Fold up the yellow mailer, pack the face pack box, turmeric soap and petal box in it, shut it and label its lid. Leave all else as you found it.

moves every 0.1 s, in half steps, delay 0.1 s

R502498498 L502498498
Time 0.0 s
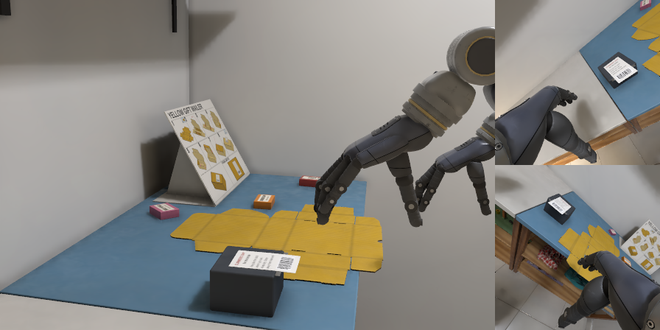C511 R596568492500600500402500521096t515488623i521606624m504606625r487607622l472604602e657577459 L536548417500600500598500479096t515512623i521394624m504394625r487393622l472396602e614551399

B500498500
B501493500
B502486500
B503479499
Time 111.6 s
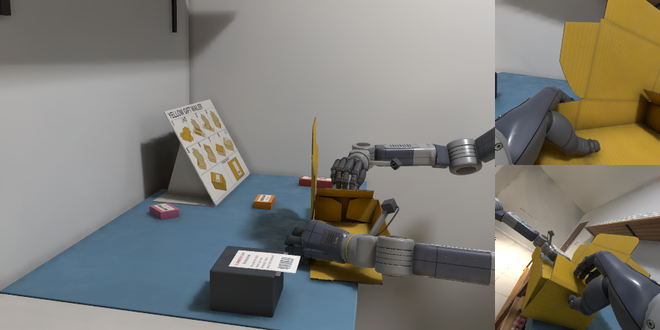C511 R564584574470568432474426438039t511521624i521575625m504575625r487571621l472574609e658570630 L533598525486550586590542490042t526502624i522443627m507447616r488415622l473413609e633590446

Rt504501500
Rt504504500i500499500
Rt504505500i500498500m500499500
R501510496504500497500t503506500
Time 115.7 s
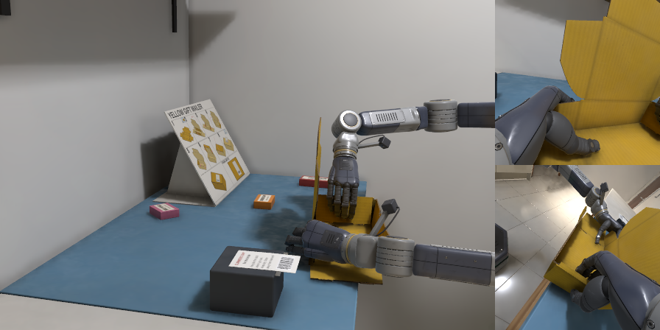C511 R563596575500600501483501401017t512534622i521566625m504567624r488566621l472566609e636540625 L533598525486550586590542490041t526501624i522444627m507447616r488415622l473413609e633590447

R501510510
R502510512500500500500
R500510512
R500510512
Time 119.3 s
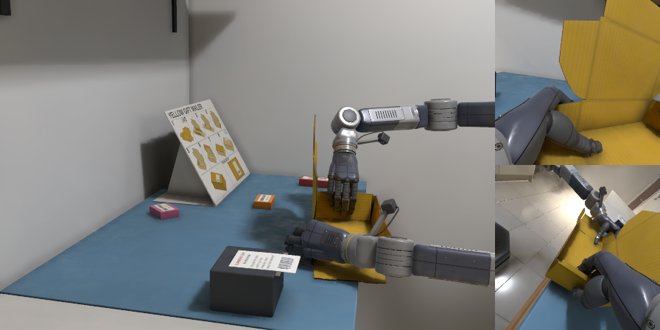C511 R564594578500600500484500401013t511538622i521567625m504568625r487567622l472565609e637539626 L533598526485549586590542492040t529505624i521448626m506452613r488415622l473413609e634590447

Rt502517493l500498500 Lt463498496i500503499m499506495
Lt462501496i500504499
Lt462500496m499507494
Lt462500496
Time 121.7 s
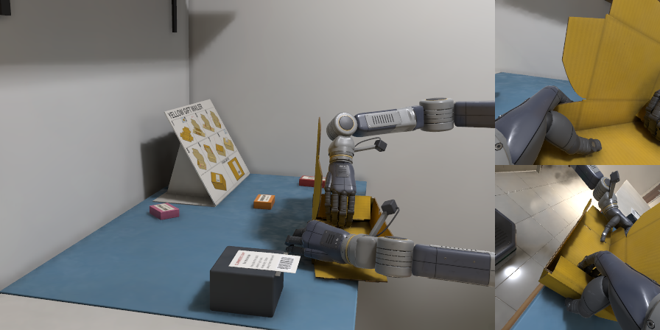C511 R561599573502599511487511401044t515517624i521576625m504577624r487578621l472585609e631538619 L533598526486550586590542490037t529502624i522448626m505452612r488415622l473413609e633590447

Rt500510499i500501500m500500501
Rt500507499i500502500r500498500l499500500
Rt500509499m500501500l499500500
R499504492t501520496i500496499m500498499l499499500
R499504494t503532491i500488498m500494498l500498500
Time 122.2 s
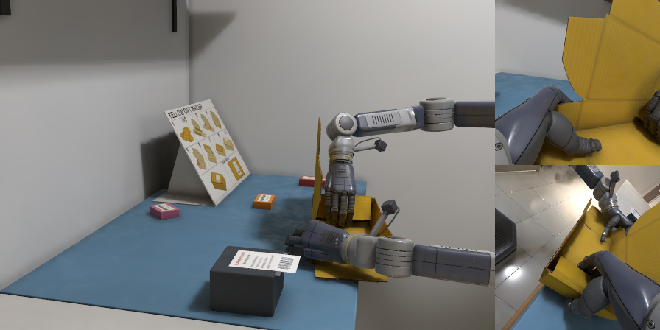C511 R561599573502599511487512401045t515516624i521577625m504576625r487576621l472585609e631538619 L533598526486550586590542490037t529502624i522448626m505452612r488415622l473413609e633590447

R499504496t503536490i500487498m500493499
R499502494t503536489i499486498m500492499r500498500l501497500
Rt503535489i499486497m500494499r500495500
R501502490i499485497l500498500
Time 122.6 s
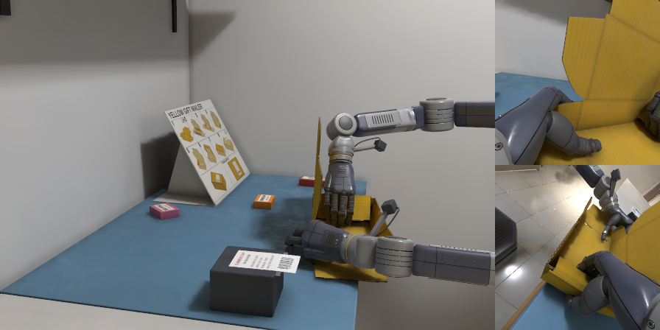C511 R561599574502599512487512402032t516523624i521573624m504569624r487575621l473583609e631538619 L533598526486550586590542490037t529502624i522448626m505452612r488415622l473413609e633590447

Rr500496499l500498500
R499502492r500495499
R499502494l500498500
R499500494
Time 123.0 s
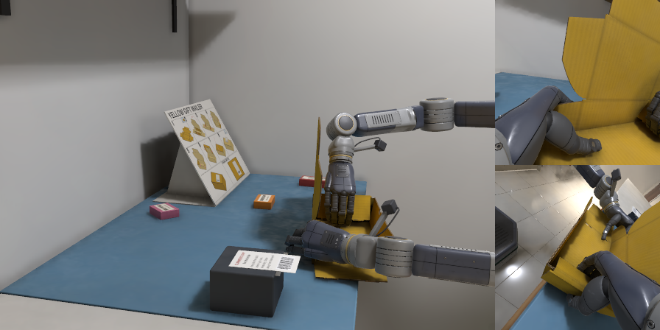C511 R561599574502599512487513402031t515523624i521572624m504568623r487573621l473581609e631538619 L533598526486550586590542490037t529502624i522448626m505452612r488415622l473413609e633590447

R499500496494500501500
hold
R499500496494500501500
R500500498492500501500
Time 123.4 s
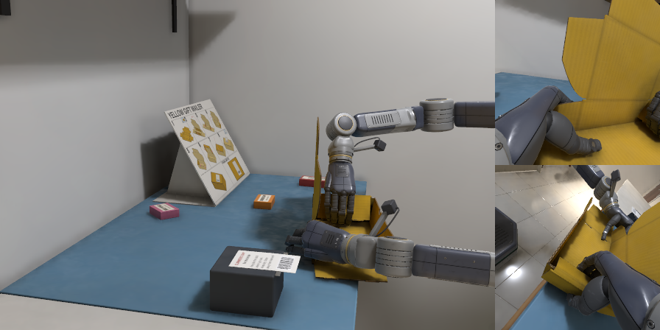C511 R561599575502599512488512401031t515524624i520572624m504568624r487573622l472581609e631538619 L533598526486550586590542490037t529502624i522448626m505452612r488415622l473413609e633590447

R500498498490500501500
R500498500488500502500
R500496500484500504500
R500494502480500505500
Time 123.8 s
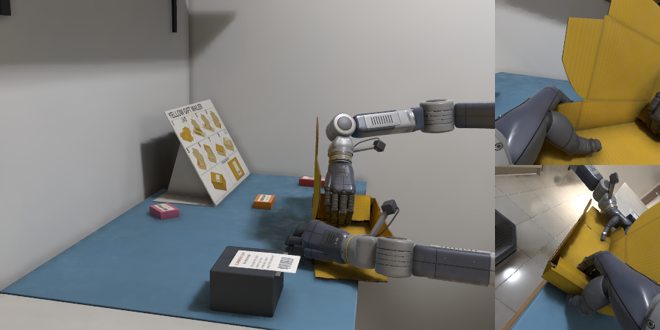C511 R561600575502600507488507401031t515525624i520572624m504569624r487573622l472581609e633540621 L533598526486550586590542490037t529502624i522448626m505452612r488415622l473413609e633591447

R501492504478502503500t502531489i500486498m500496499r501494499l500498500
R501492504478502503500
R501492504476500503500
R501492506477500505500e514518512
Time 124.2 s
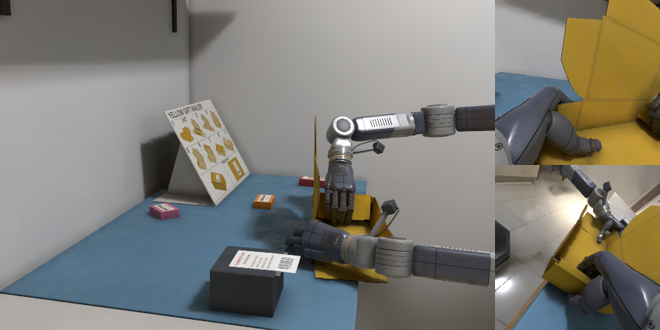C511 R561600575500600497488497401031t515525623i521574625m504570625r487575622l472580609e635544622 L533598526486550586590542490037t529502624i522448626m505452612r488415622l473413609e633591447

R501490506477500505500m501494498r501492498l500498500e512516510
R501490506475502506500e512520510
R501490508475502506500e511526508
R501488508475500506500e513524506
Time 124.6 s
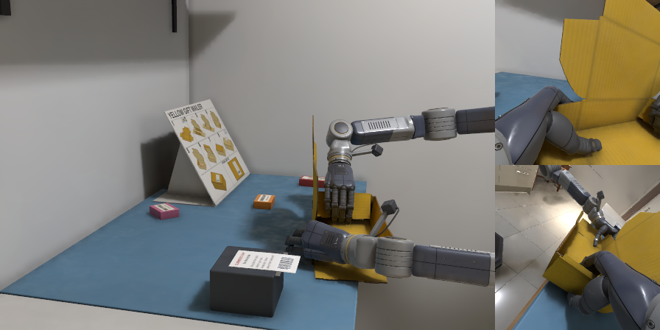C511 R561600575499599485488485402032t515526623i521576626m504570624r488576623l472579609e636547623 L533598526486549586590542491037t529502624i522448626m505452612r488415622l473413609e634590447

R501488508t502528490i499479494m500494498l500498500
R501486508
R501488504490502501500t503528490i500483495m500490497l500497500
R499496494496500501500t503524491m500494499r500497500
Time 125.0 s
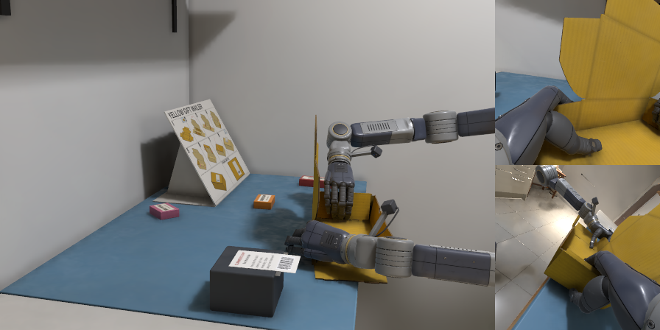C511 R562599577497598478488478403014t515535621i520564623m504565623r488568621l472578609e638548624 L533598526486550586590542491037t529502624i522448626m505452612r488415622l473413609e633590447

R499496492502500500500i500488497m500494499l500497500
R501494492504500499500t503524491i500488497m500494499r500498500l500497500
R501496492506498499500t503525490i499487496m500493499r500497500
R499496492506498499500l500498500
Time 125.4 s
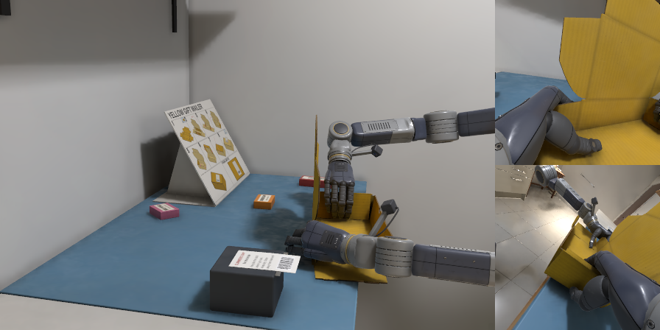C511 R562598578498598480487480403010t515536622i521562624m504562623r488565621l473574609e637547625 L533598526486550586590542490037t529502624i522448626m505452612r488415622l473413609e633590447

R499496490508500499500t503526489i499487496m500493498l500498500
R499496490510500499500t503527488i500487495m500493497r500498500l500498500
R499496490512500498500r500498500l500498500
R498496488514500498500t503528487i500487495m501493497r500498499l500498500
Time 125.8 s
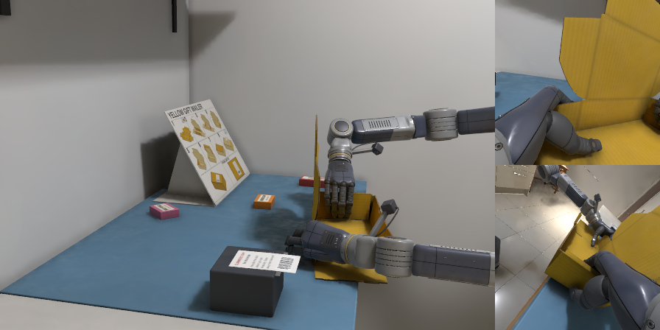C511 R562598578498599487487487402008t515537623i520560624m504561623r488562621l473572609e636545624 L533598526486550586590542491037t529502624i522448626m505452612r488415622l473413609e633590447

R498496488516498498500m501493498r500498499l500498500
R498496488516498498500
R498496488512500498500t503529487l500498500
R499496490508500499500
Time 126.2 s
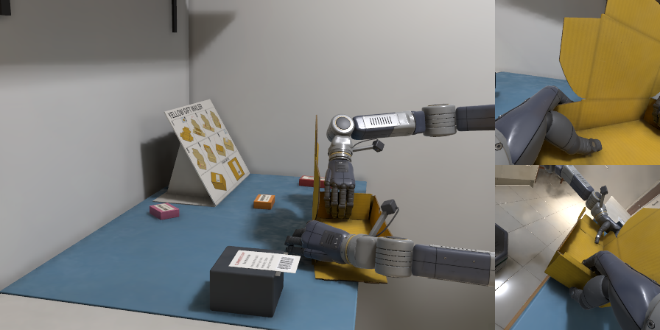C511 R562598577500600498487498401008t515536623i521559623m505559623r488561620l473569609e635541623 L533598526486550586590542491037t529502624i522448626m505452612r488415622l473413609e633590447

R499496490
hold
Rt503530486i499490497l500499500
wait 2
R499498496500498502500t501516494i500495498m500497499
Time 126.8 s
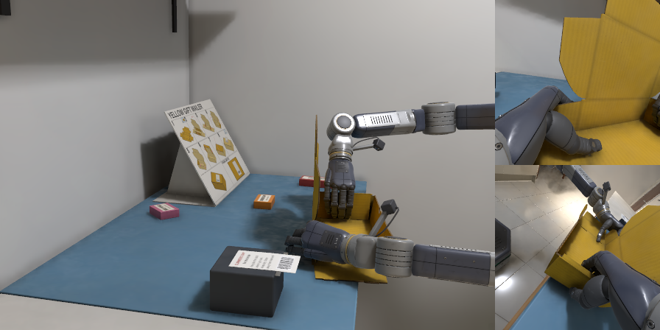C511 R562598577500600500487501401008t515536624i520559624m505559623r488560620l473568609e635541623 L533598526486550586590542491037t529502624i522448626m505452612r488415622l473413609e633590447

R502498500501498504500t501500500i501500500m500499500l500501500
R503496504503500506500t500498500i501501500m500501500r500502500l500502500
R501496508503500506500t500498500i500502500m500502500r500503500l500504500
R501490508t500497499i500503499m500503499r500504500l500505500
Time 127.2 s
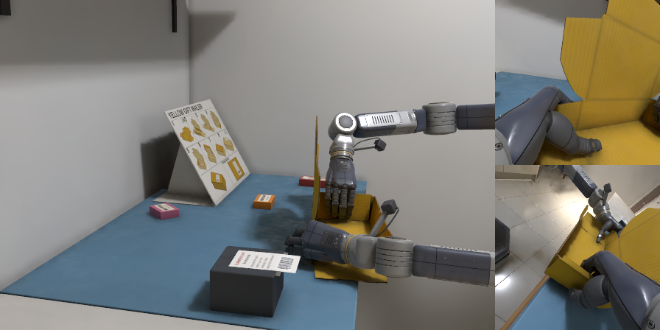C511 R562597577497600501488501401013t515533624i521562625m504562624r488562620l473569609e636541625 L533598526486550586590542490037t529502624i522448626m505452612r488415622l473413609e633590447

R501480506500500502500t500491500i500508500m500507500r500508501l500508500e501484506
R500466502t500487500i500514500m500512500r500512501l500509500
R500456500i500515501m500513501l500504500
R500452498i500511500m500510500r499505501l499500500
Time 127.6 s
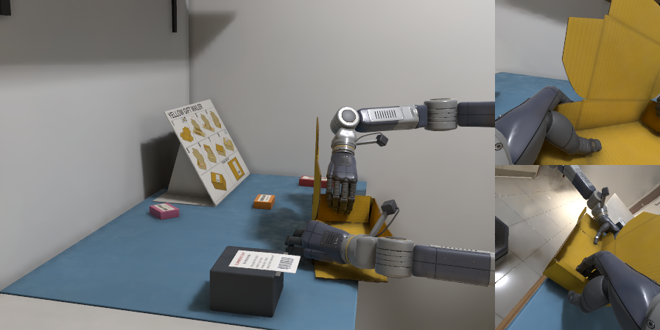C511 R562591578495600501488500401035t515523624i521574625m504573625r488572621l473578609e637537626 L533598526486550586590542490037t529502624i522448626m505452612r488415622l473413609e633590447

R498456502i500502501m500506500
R499468508i500496501m500502500l500499500
R500482514i500493500m500497500
R502498514i500494500m500494501
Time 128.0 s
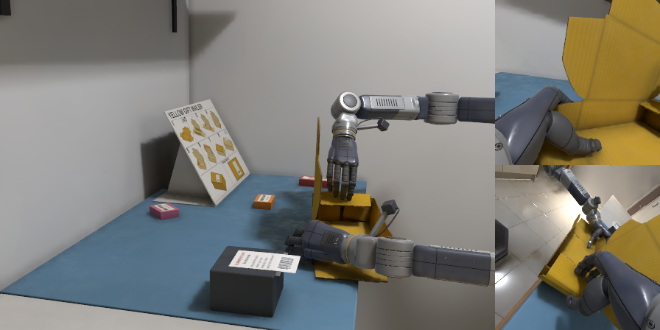C511 R562583580495600501488500401044t515520624i521578626m504581625r487575622l472577609e637534627 L533598526486550586590542490037t529502624i522448626m505452612r488415622l473413609e633590447

R502510512e503498504
R501520506t500500501m500497500
R499530504i500497500
R499538504504500499500i500496499 Lt463503497
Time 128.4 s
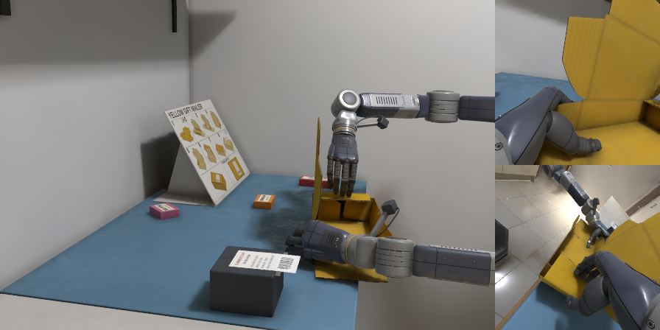C511 R562583581495600499488499401041t515519624i521576626m504575625r487575622l473577609e638534627 L533598526486550586590542490037t529502624i522448626m505452612r488415622l473413609e633590447

R499544508 Lt463498498
R499542510i501495500 Lt464496499
Ri501495501 Lt464503496
Lt463510493
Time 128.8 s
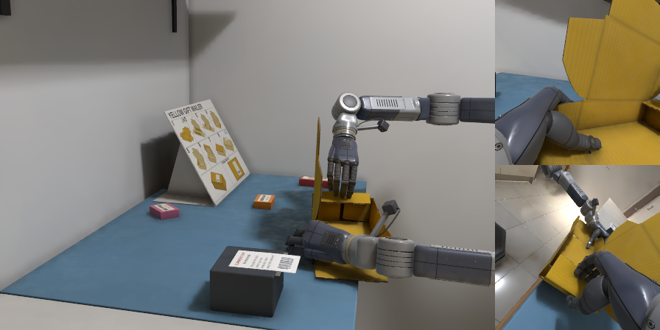C511 R562584580494600497488497401040t515519625i521576624m504574624r487575622l473577609e638535627 L533598526486550586590542490035t529500626i522448626m505451613r488415622l473413609e633590448

Ri501494501m499501501 Lt463518491
hold
Ri501493501m499501501
Lt465502497
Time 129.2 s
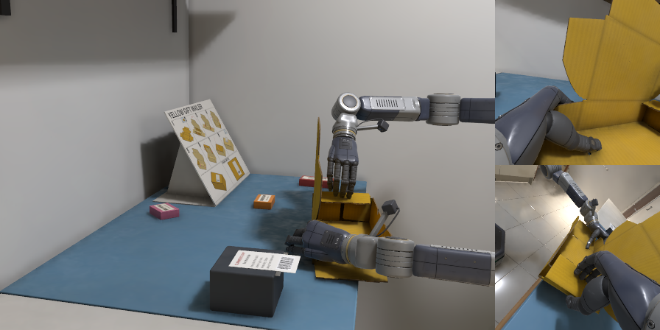C511 R562584580494600497488496401040t515519625i521576625m504574625r487575622l473577609e638535627 L533598526485549586590543491036t529502625i522449626m505453612r488415622l473413609e633590448

R501546510m500501501 Lt462506494
R501550510i500492501 Lt462509493
Lt462507493
R500550512 Lt460502493
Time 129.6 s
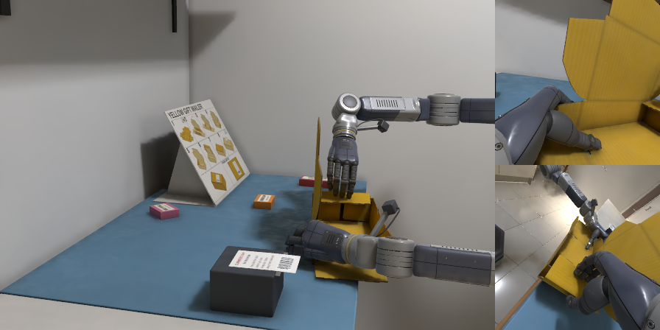C511 R562584580494600496487495401040t515519625i521575626m504574626r487575622l473577609e638536627 L533598526485549586590542491036t529501626i522448626m505452613r488415622l473413609e633590448

Ri501493500 Lt460500494
hold
hold
hold
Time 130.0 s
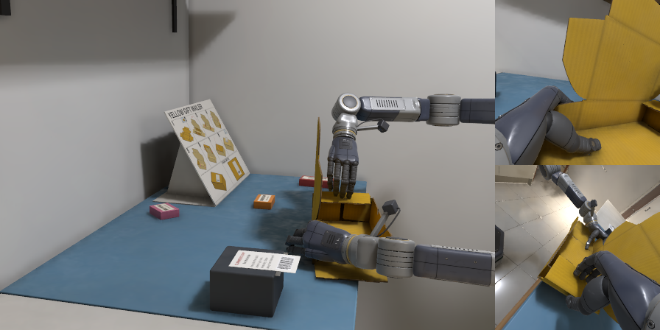C511 R562584580494600496488495401040t515519625i521574626m504575626r487575622l473577609e638536627 L533598526485549586590543491036t528501624i522448626m505452613r488415622l473413609e633590448

R499544510511500494500t500497500i501497500m500503500r500503500l500503500
R499536506509500491500t500495500i501500500m500506499r500505500l500505500
R500528502507500491500i501501500 L502526502
R500522500503498493500i501502500m501504499 L502526502
R502522502490500497500i501503501m501500500
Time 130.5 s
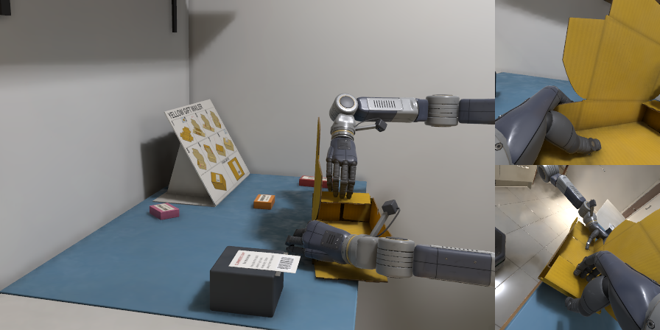C511 R562584580498600494487494401047t515515625i521574625m504581625r487580622l473582609e637536626 L533598526486549586590542491036t528501624i522448626m505452612r488415622l473413609e634590447

R505526503476502501500i501504501e514534512
R505526505468502505500i501505501m500499501
R505526505464504505500i501506501
R502520502463508507500i501505501
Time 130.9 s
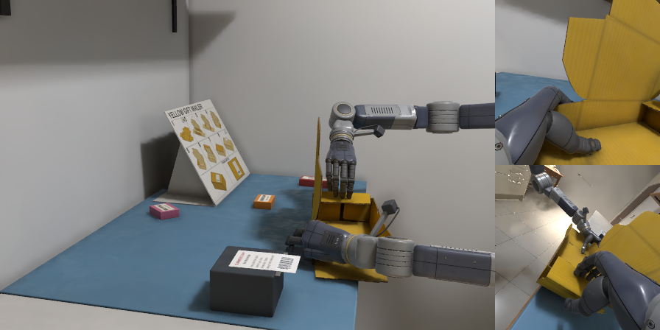C511 R563586580496596472485472405049t515515625i521578625m504580625r487580622l473582609e641546629 L533598526486550586590542491036t528502624i522449626m505452612r488415622l473413609e633591447

R503512504463510507500i500502500
R502504502463512507500i499499499m499499500
R502500502463514509500e533550505
R502498500469514508500
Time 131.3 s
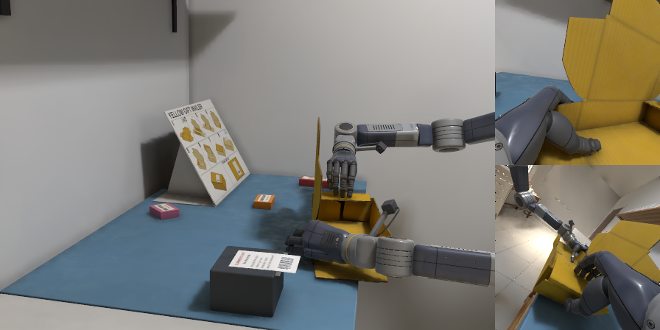C511 R563587580487583446481445419050t515514625i521580625m504579625r487580622l473582609e648558630 L533598526486550586590542491036t528502624i522449626m505452612r488415622l473413609e633591447

R504496497477512505500
R501496494486508504500
R501498492492506503500t501502499
R501498490494504501500e507520493
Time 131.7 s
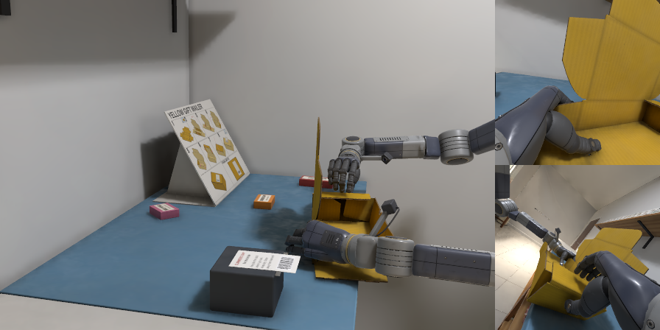C511 R563585580478573436477432430051t514513625i521579625m503579625r487580622l473582609e653564630 L533598526486550586590542491036t528502624i522449626m505452612r488415622l473413609e633590447

R500500488496502501500t502503499e505522489
R498500486498502500500
R498500486498502500500
R500498488498502500500t502503500
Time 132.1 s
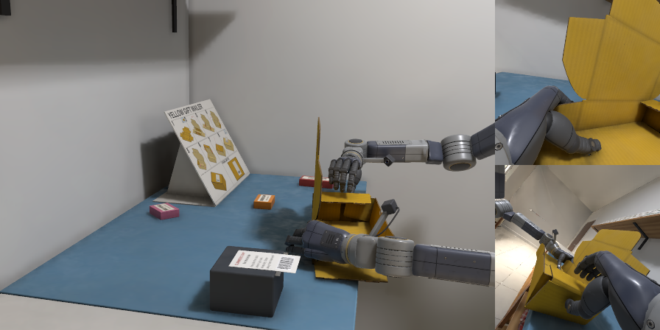C511 R563585577476571434476430433050t514513624i521579625m503579625r487580622l473582609e654568629 L533598526486550586590542491036t528502624i522449626m505452612r488415622l473413609e633590447

R500500488498502500500
R498500488t503505501
R499500490498500500500
Rt504507501
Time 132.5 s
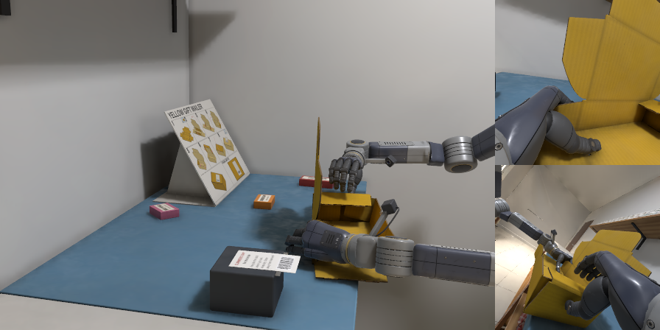C511 R563584577475571434476429434053t513511624i521579625m503579625r487580622l473582609e655568629 L533598526486550586590542491036t528502624i522449626m505452612r488415622l473413609e633590447

hold
Rt505509500
hold
Rt505510500
hold
R500502488500500500500t503504500i500496500m501496500r500496500l500495500
R498506486512498496500t501501500i500495500r500495500
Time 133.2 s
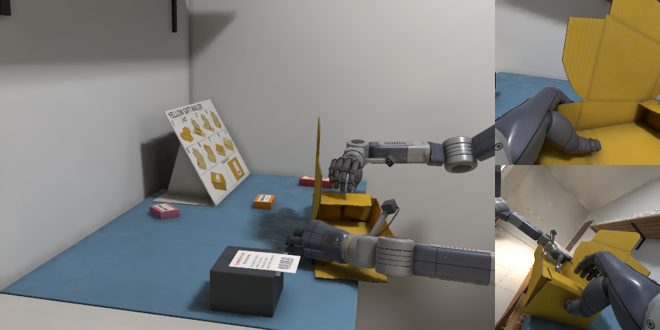C511 R563584577475571434476429434052t514511625i521578625m504578625r487579622l473581609e655568629 L533598526486550586590542490036t528502624i522449626m505452612r488415622l473413609e633590447

R498510484525496490500t501505500i500499500m501500500r500495500l500495500
R497514482531496488500t501509499i500499500m500501500
R498514484531496488500e479456509
R498516486531494488500e470454504
